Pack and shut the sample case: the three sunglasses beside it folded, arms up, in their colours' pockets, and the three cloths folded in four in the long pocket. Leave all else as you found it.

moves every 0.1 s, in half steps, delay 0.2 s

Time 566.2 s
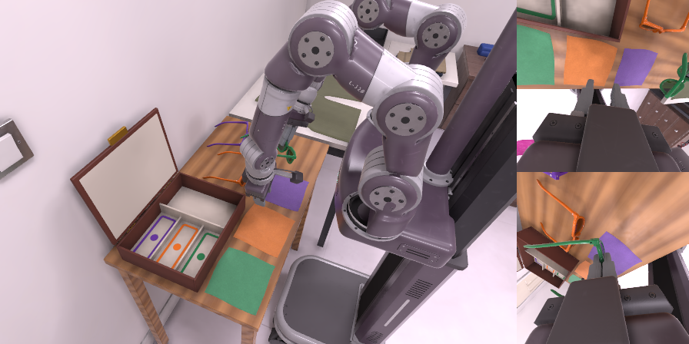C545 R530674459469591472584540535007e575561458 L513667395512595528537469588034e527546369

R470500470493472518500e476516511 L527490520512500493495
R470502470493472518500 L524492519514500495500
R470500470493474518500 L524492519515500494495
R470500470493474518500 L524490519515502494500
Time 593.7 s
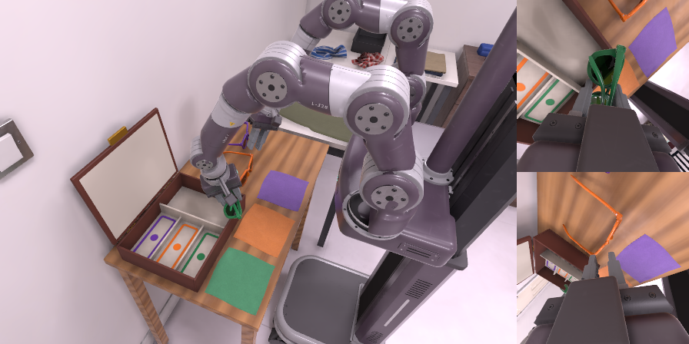C545 R506674453472593476588535532023e555560456 L489675397524595520594472520037e512563371

R500514503505528484500 L467502452492530516500
R499516506506528485500 L468502454494530515500
R499518506508528484500 L470504453494530515500
R500520503508528484500 L471504454492530516500
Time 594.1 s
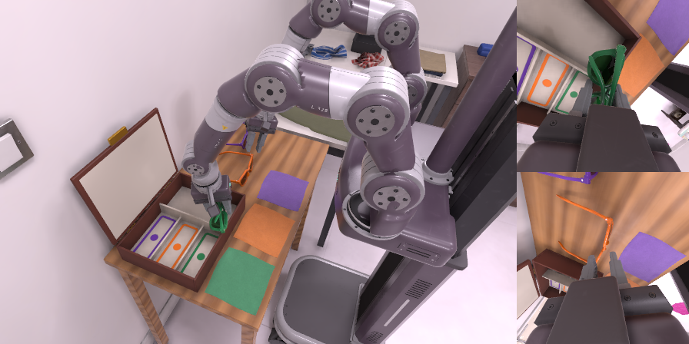C545 R505677454480597486596522515026e547559454 L482676387518598512598482500037e511563368

R500520503508528484503 L471506454492530516500
R501520504506528485500 L468516451495530516500
R501520504506528485500 L466526448494528515500
R501516504506524488500 L472528456494522512500
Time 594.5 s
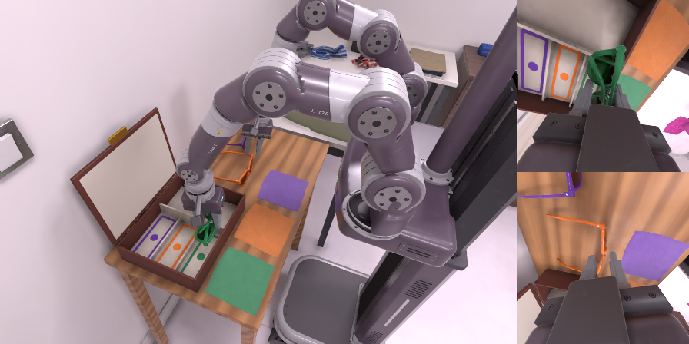C545 R505682455490599494599510497028e538561453 L476678377509600504597492479037e510564365

R501512504506518491500 L482524469496516511500
L492514483498510507500
L498504494
R503498500500500500500
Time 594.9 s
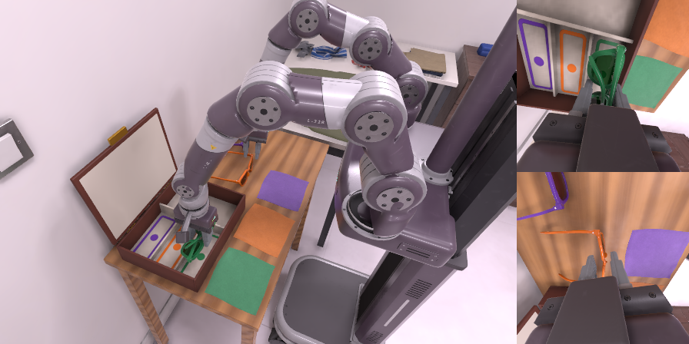C545 R505685456499600500598501480029e535565451 L470683368501600500593499463037e507568361

hold
hold
hold
hold
hold
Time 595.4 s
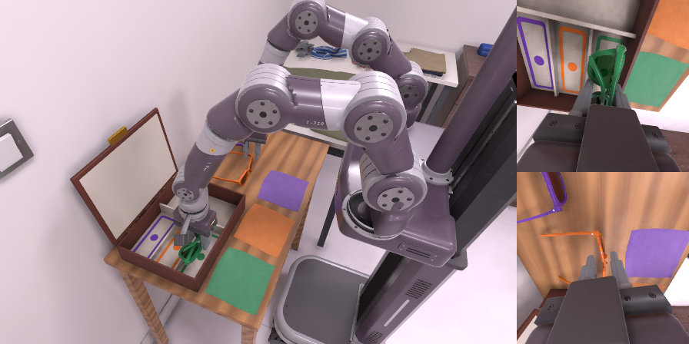C545 R505686456500600500598500479029e534565451 L469684367500600500592500462037e507568361

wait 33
L503504500
L503514500
L501524502
L501530502
L502526503
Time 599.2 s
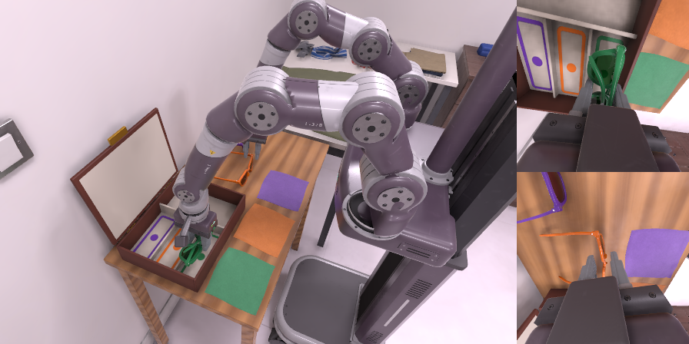C545 R505686456500600500598500479029e534565451 L469686367500600500592500462037e506569361

L501518502
L503508500
hold
hold
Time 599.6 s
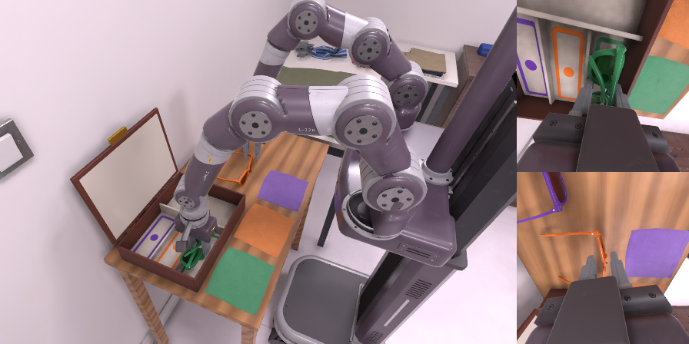C545 R505686456500600500598500479029e534565451 L469692368500600500592500462037e504574362

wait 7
L501500502
L503504500
L503508500
L503508500
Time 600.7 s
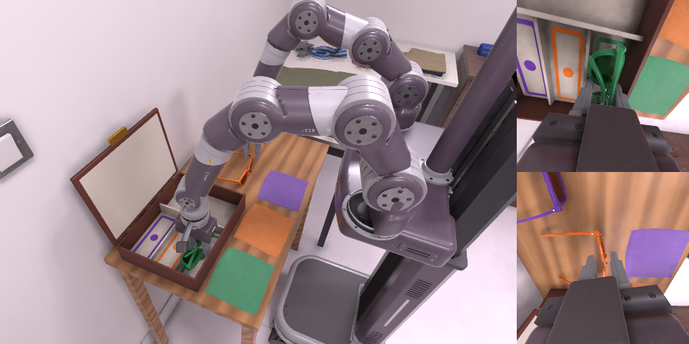C545 R505686456500600500598500479029e534565451 L469692368500600500592500462037e504574362

L501508502
L501506502
L503506500
L502508499
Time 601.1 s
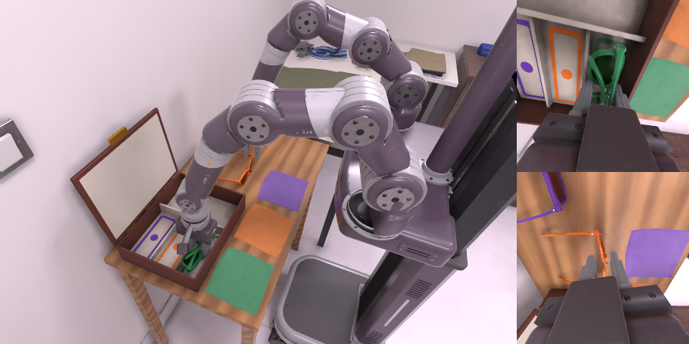C545 R505686456500600500598500479029e534565451 L469694368500600500592500462037e503576362

L502508499
L503508500
L503506500
L503506500
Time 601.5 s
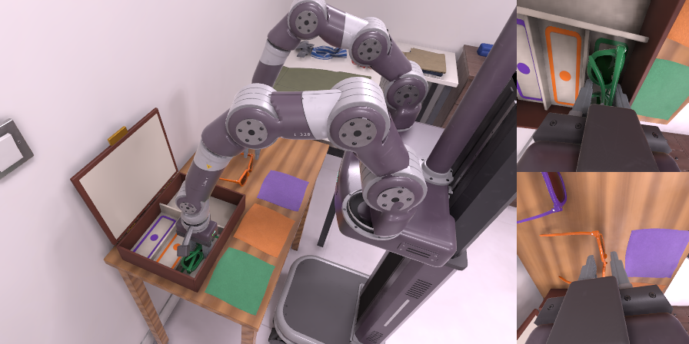C545 R505686456500600500598500479029e534565451 L469696368500600500592500462037e503578362

L500506500
L503508500
L503508500
L503508500
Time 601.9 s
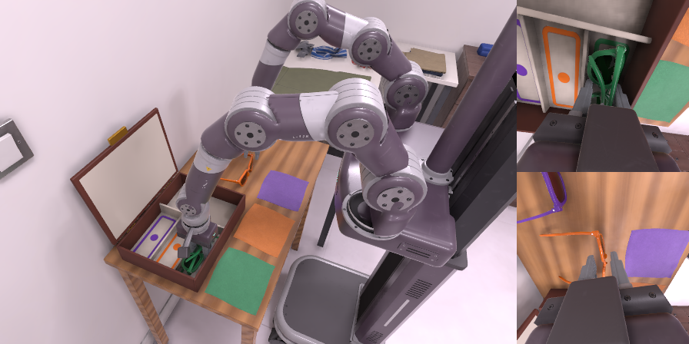C545 R505686456500600500598500479029e534565451 L469698368500600500592500462037e502579362

L500506500
L502508499
L503508500
L503506500
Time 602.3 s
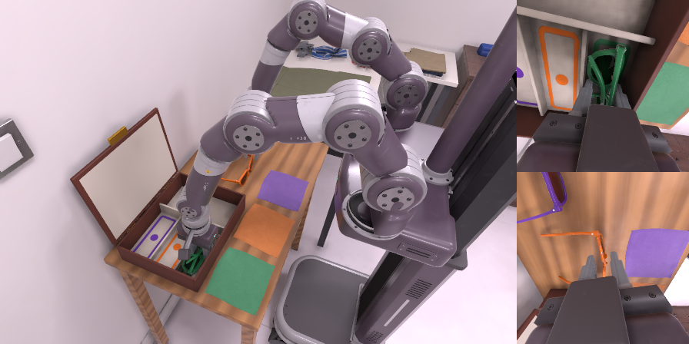C545 R505686456500600500598500479029e534565451 L469700368500600500592500462037e502581362

L501502502
hold
hold
hold
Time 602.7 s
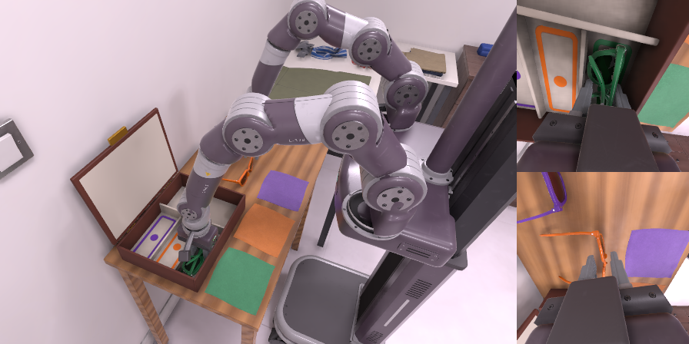C545 R505686456500600500598500479029e534565451 L469702368500600500592500462037e501582362

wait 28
L502498499502500499500
L502500499
hold
L503498500
hold
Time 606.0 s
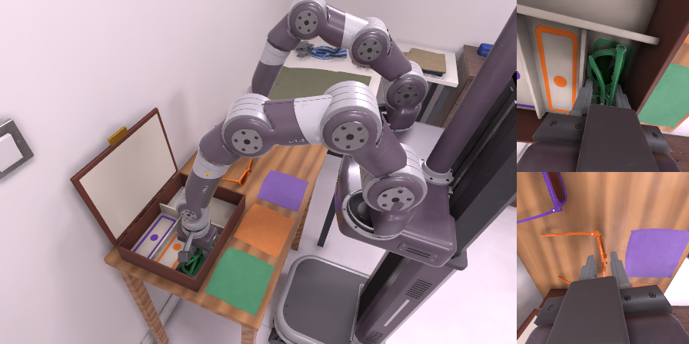C545 R505686456500600500598500479029e534565451 L469702368501600500592500462037e501583362

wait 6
L503498500500500500504
hold
hold
hold
L500498500
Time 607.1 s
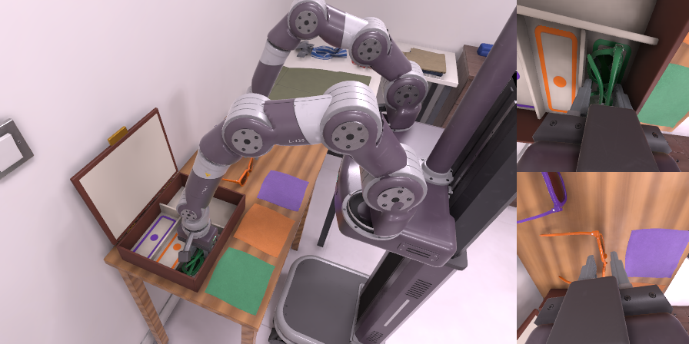C545 R505686456500600500598500479029e534565451 L469702368501600500592500462041e501582362

hold
hold
L503498500
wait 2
L503492500
L503484500
L500476500
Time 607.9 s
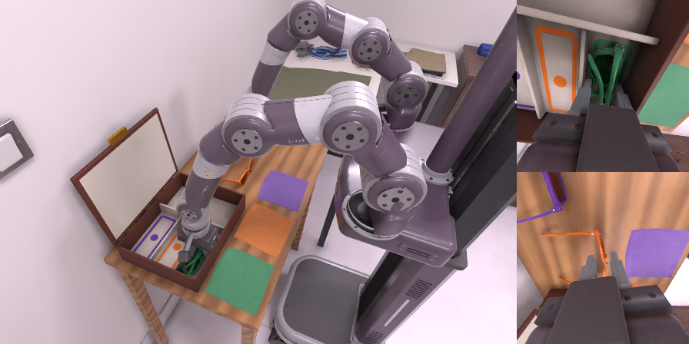C545 R505686456500600500598500479029e534565451 L469702368501600500592500462041e501583362

L500470500
L503468500
L503468500498502501500
L502468499
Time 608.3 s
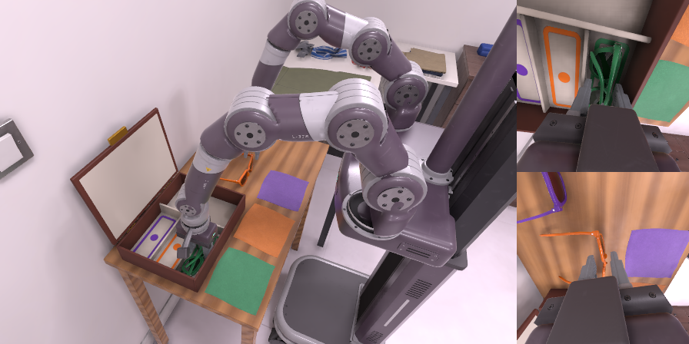C545 R505686456500600500598500479029e534565451 L469697368500600500592500462041e502579362

L503470500500500500497
L504480499
L509490496500500500500
L508496497498500501497
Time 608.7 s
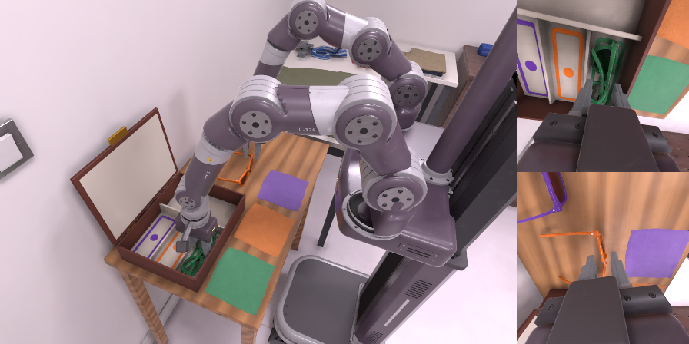C545 R505686456500600500598500479029e534565451 L469691368500600500592500461038e504574362

hold
L503498500500500500500
L502498499
hold
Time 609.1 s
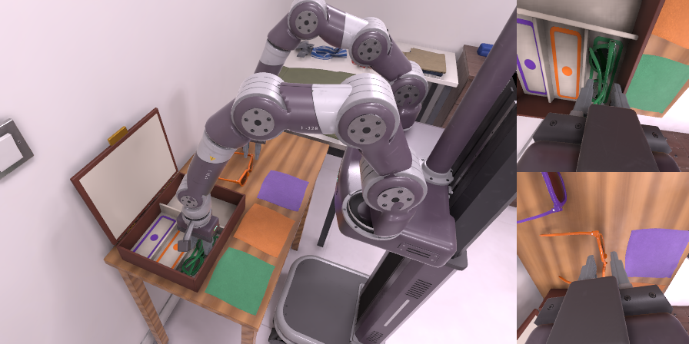C545 R505686456500600500598500479029e534565451 L470690367499600499592500461035e505572362

hold
hold
L500500503500500500497
hold
L500504503500498500497
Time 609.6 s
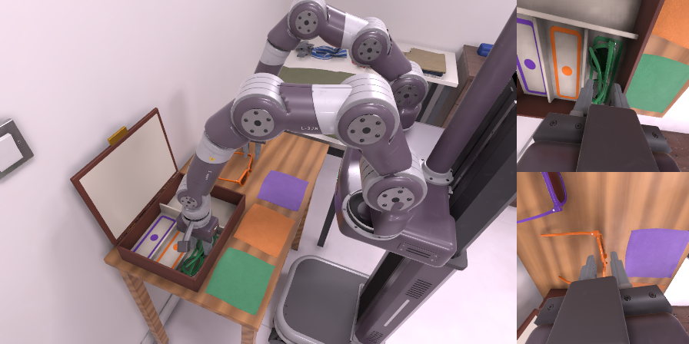C545 R505686456500600500598500479029e534565451 L470690367500600500592500461035e505572361

L500508500
L502508499500500500497
L503506500
L503502500500500500497
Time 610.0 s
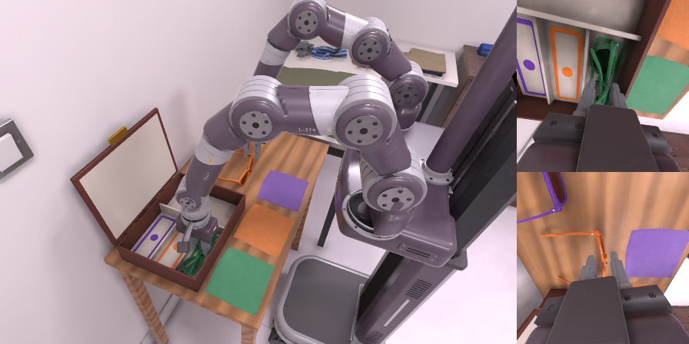C545 R505686456500600500598500479029e534565451 L470692367500600500592500462026e504574362

L503500500
L503498500500500500497
hold
L500498500500500500497
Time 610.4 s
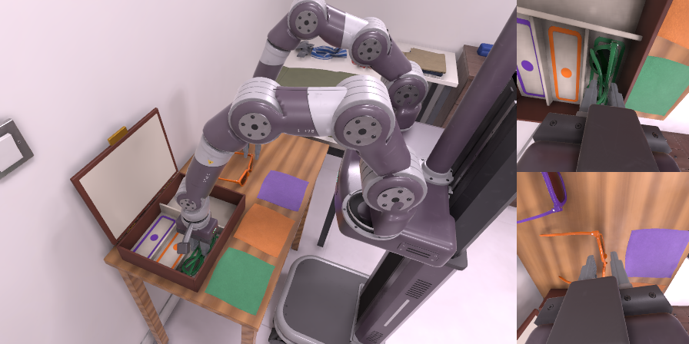C545 R505686456500600500598500479029e534565451 L470693367500600500592500462020e504575362

L500498500
L503500500500500500497
L503500500
L503502500500500500497
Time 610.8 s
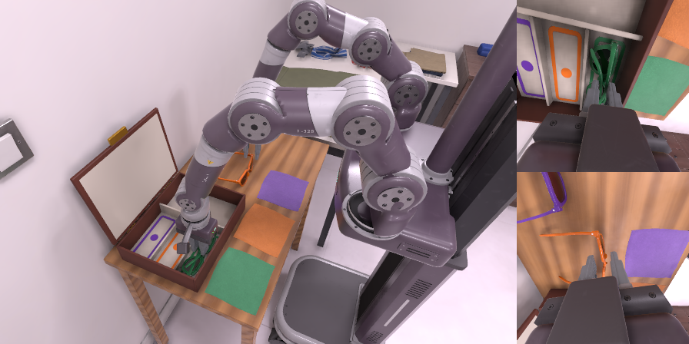C545 R505686456500600500598500479029e534565451 L470693367500600500592500462014e504575362

L502502499
L502502499501500502497
L503498500500500500500
L498498501500500500497
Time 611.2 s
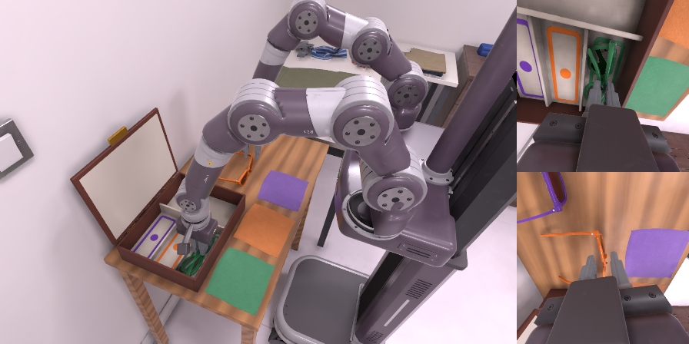C545 R505686456500600500598500479029e534565451 L470693367501600500592499462007e504575362

hold
L500500500500500500506
hold
hold
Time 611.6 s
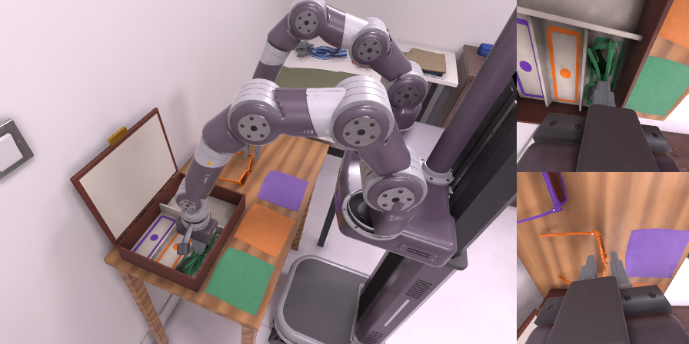C545 R505686456500600500598500479029e534565451 L470693367501600500592499462000e504575362

hold
L503500500501500502500
hold
hold
L503502500
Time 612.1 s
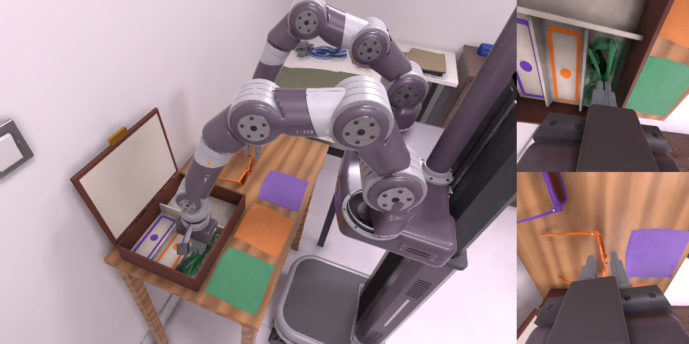C545 R505686456500600500598500479029e534565451 L470693367500600500592500462002e504575362

hold
L503498500
hold
hold
hold
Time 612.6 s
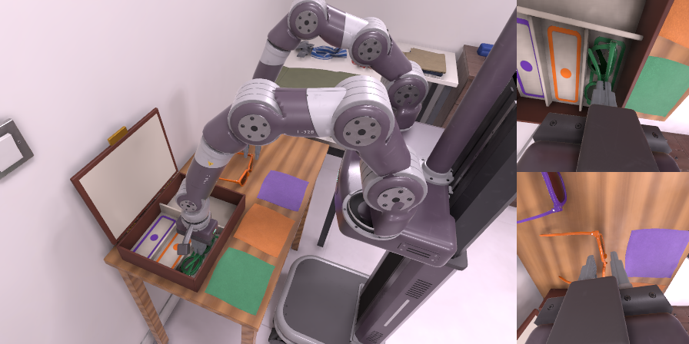C545 R505686456500600500598500479029e534565451 L470693367500600500592500462002e504575362

hold
hold
R503504500 L501490502
R501510502500500500497 L501482502
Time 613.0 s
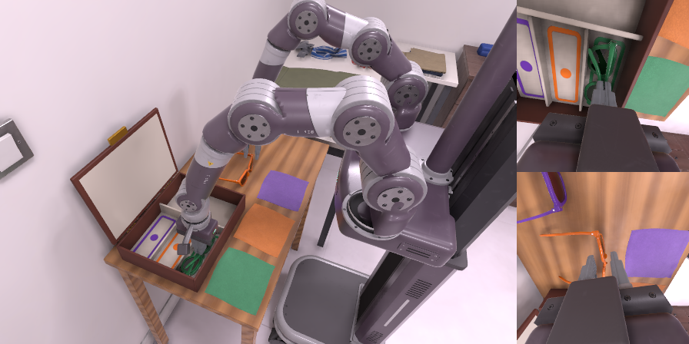C545 R505686456500600500598500479029e534565451 L470693367500600500592500462002e504575362

R501516502 L503472500
R501520502 L506466501
R501522502500500500497 L507462502
R501522502 L509464506
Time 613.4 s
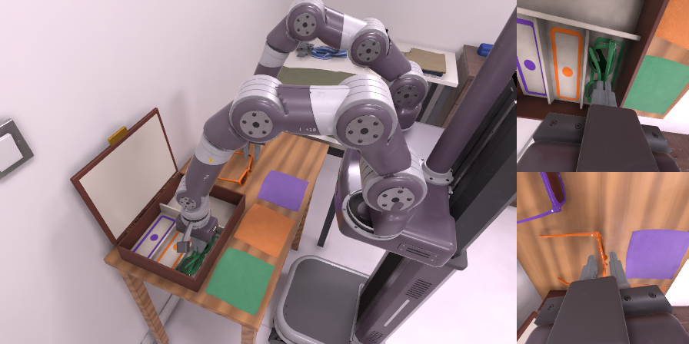C545 R505688456500600500598500479026e534567451 L470690367500600500592500462002e505573361

R501524502500500500497 L513466510
R500524500 L517468512
R501518502 L516474511
R503512500 L512482509
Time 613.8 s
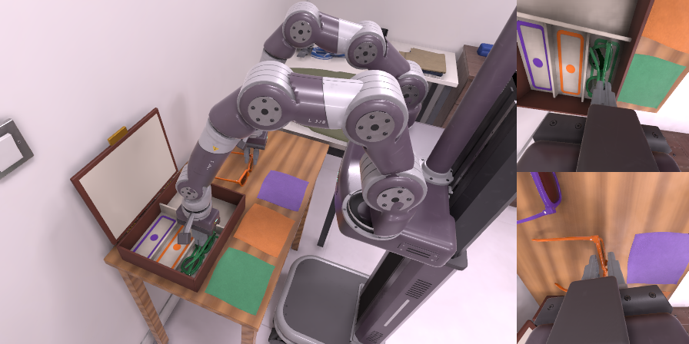C545 R505693456501600500598500479020e532572452 L471683369500600500592500462002e508567362

hold
L504496502
R500500500500500503497
R500500500498500501497
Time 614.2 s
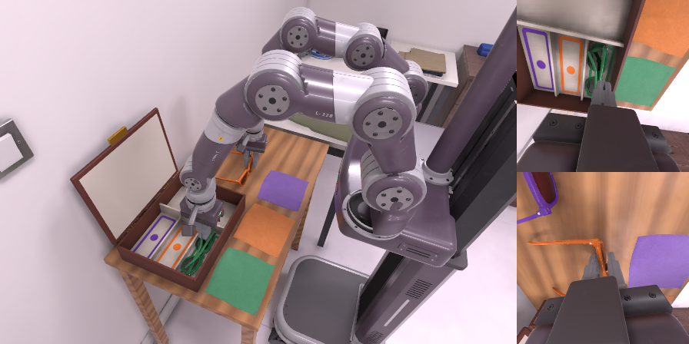C545 R505696456501600500598500479020e531574452 L473679370500600500592500462002e510563363

R503498500500500500500
L503498500498500501500
hold
R502498499500500500497
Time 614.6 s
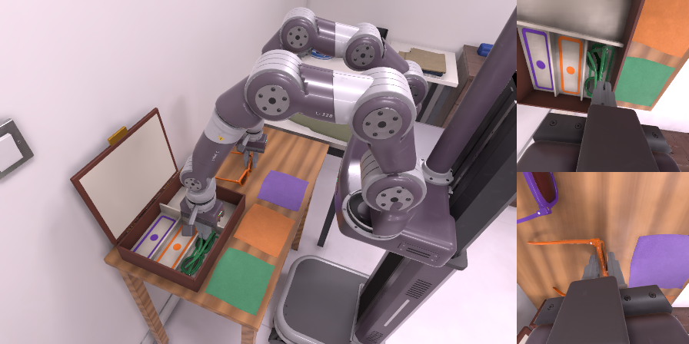C545 R505696456500600500598500479020e531574452 L474679370500600500592500462002e510563363

hold
hold
hold
R501500502500500500497
hold
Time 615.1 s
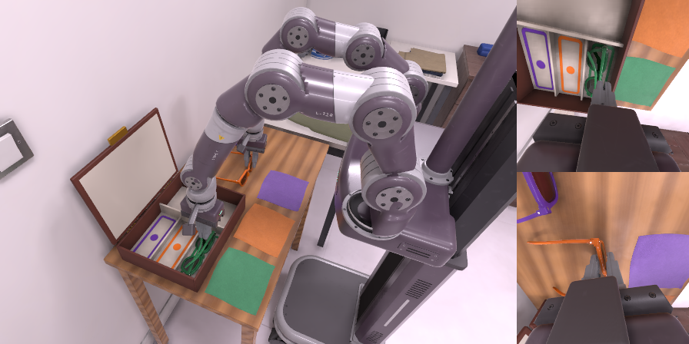C545 R505696456500600500598500479017e531574452 L474679370500600500592500462002e511563363

R503498500500500500497
hold
R503498500500500500497
hold
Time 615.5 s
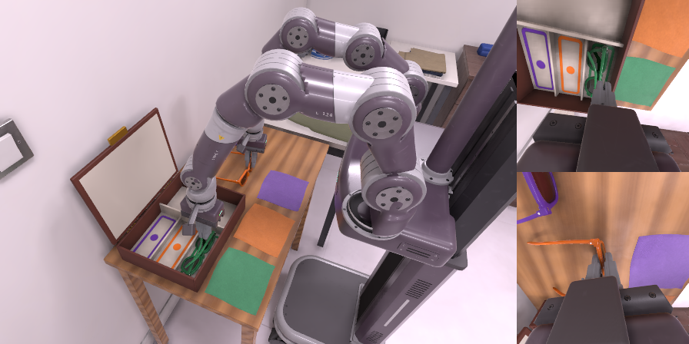C545 R505696456500600500598500479011e531574452 L474679370500600500592500462002e511563363

R502498499500500500497
hold
hold
R501498502
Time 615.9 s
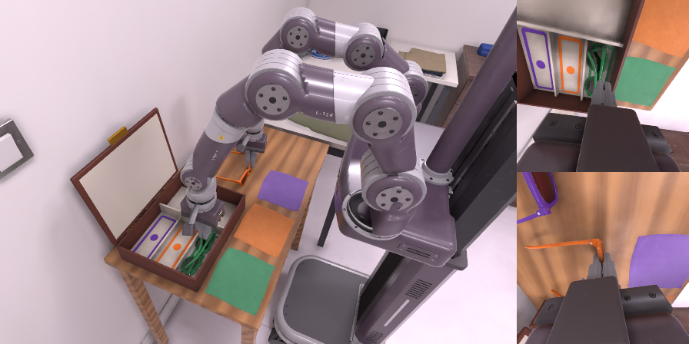C545 R505696456500600500598500479007e531574452 L474679370500600500592500462002e511563363

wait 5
R503498500
hold
hold
R503482500 L511494502500496497500
R503464500 L522490503502488493497
R503444500500498503500 L535484506506480491500
R502434499498494504500 L543482508506476488500
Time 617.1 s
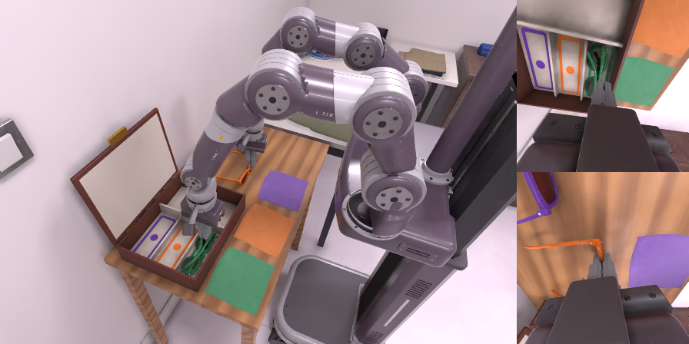C545 R505695457500600500598500479007e531573452 L474679371500600500593499462002e511563363

R500438497497484510500 L547480510505474486500
R500452493494476515500 L547480512505472486500
R498462491492472516500 L546480515506472485500
R497470490492472516500 L546482515506474485500
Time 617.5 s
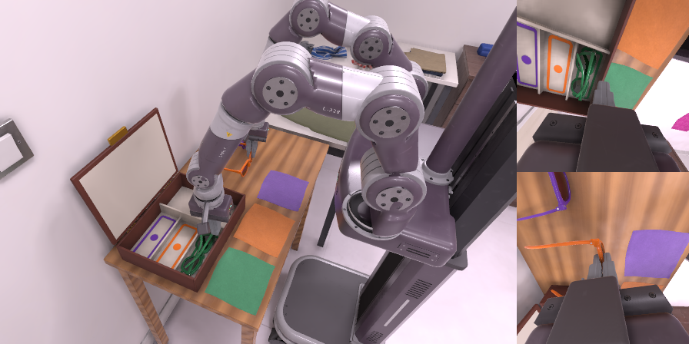C545 R505683456497600499599503484007e536563452 L482676372508600504597493478000e513559362

R499480488492472516500 L545482514506474485500
R499488488493472518500 L544482515505472486500
R499492488493472518500 L543482518505472486500
R500496487493470518500 L543484520506472485500
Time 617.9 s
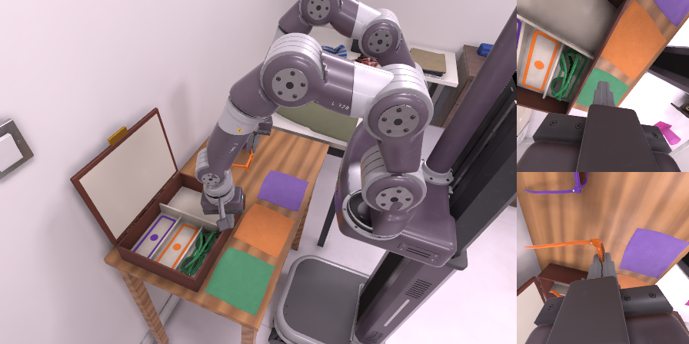C545 R504677454486599491599515503007e541557453 L491672375516598510599484497000e516556362

R500498487493470518500 L540484520508472487500
R500498487492470516500 L540486520506474485500
R500496487492472516500 L540486523506474485500
R502496486492472516500 L538488524506472485500
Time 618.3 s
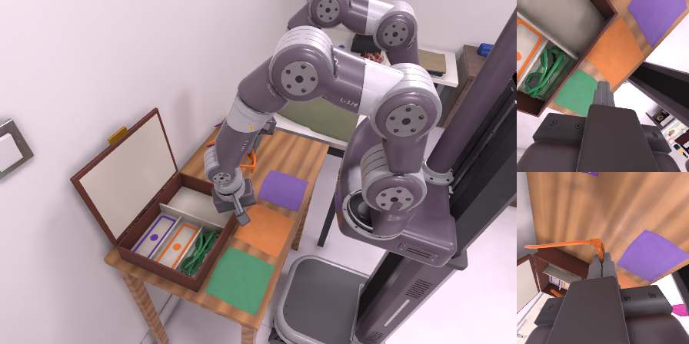C545 R503676451476595482593528522007e548559454 L500669379523596518595474516000e519553361

R502498486492472519500 L536488525505472486500
R501498484492470519500 L535488526506474488500
R502498486493470518500 L536488528508474487500
R504498485492472516500 L536488531506472485500
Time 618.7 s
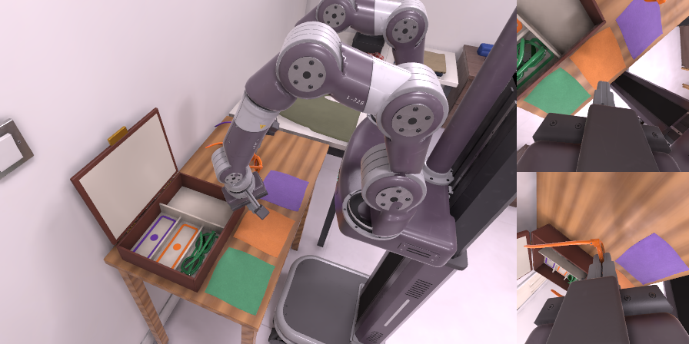C545 R503676449469591471583540538007e553563455 L507667384528592527587464533000e522552362

R501498484492472516500 L537490532506472485500
R501498484493472518500 L536490535508472487500
R504500485493472518500 L536490535508474487500
R505500484490472517500 L536490535505474486500
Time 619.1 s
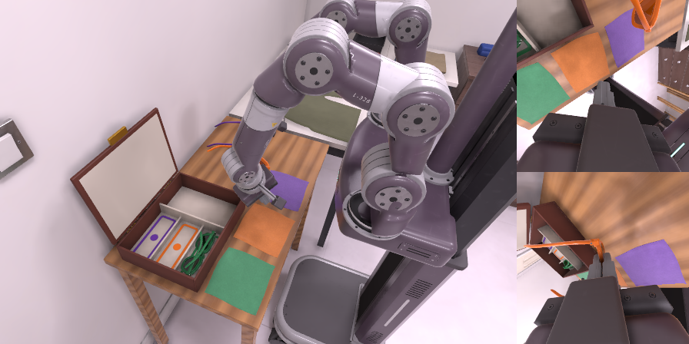C545 R503676445466585459568552551007e555567457 L514665391530588536575455548000e524551362

R504500482490472517500 L535490536505472486500
R502500483493472518500 L534490539506472485500
R504502485493472518500 L533490540508474487500
R505502484492472516500 L532492543508474487500
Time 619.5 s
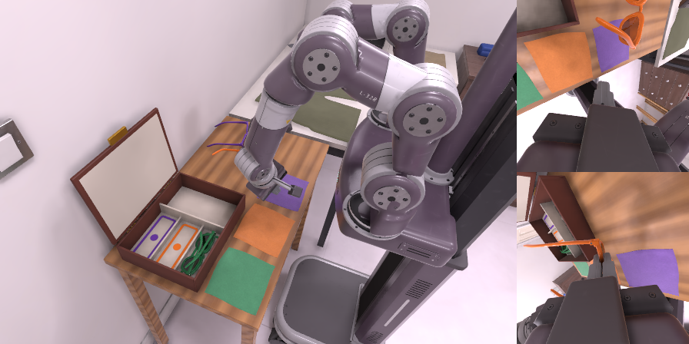C545 R503676442465577447549563560007e555571460 L521663399530584546560446559000e528550364

R505502484492472516500 L532492543508472487500
R505502484493472518500 L530494543508474487500
R504502485494478515500 L524494535504478489500
R504502489494484509500 L518496527504484492500
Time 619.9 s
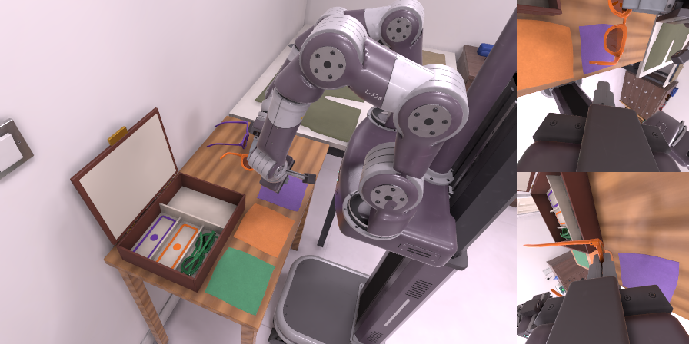C545 R504677439468570437528571564007e554577462 L528661408528579555542438567000e532550367

R502500493496492505500
L504498505502498499500
hold
hold
